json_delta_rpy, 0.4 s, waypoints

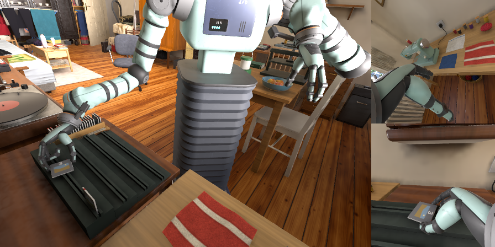R 388 -526 827, 62 34 -71, 49 -87 0, 30, tips 13 10 104, 13 68 105, 5 37 59. L 389 113 1060, 0 0 -100, -100 0 0, 81, tips 13 10 103, 18 -89 104, 3 -90 105. Base. Camera 807 -256 1217, -84 15 -52, 13 99 7

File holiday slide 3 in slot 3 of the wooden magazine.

{"right": {"position": {"x": 0.0, "y": 0.3, "z": 11.7}, "grip": 0.18, "thumb": {"thumb_x": 0.3, "thumb_y": 8.5, "thumb_z": -0.8}, "index": {"index_x": 0.2, "index_y": -8.5, "index_z": -0.8}, "middle": {"middle_x": 0.0, "middle_y": 0.0, "middle_z": -3.7}}, "left": {"position": {"x": 0.0, "y": 0.0, "z": -0.2}, "rotation": {"roll": 0.0, "pitch": -0.1, "yaw": 0.0}}, "base": {"forward": 0.0, "left": -0.1, "turn_left": 0.0}}
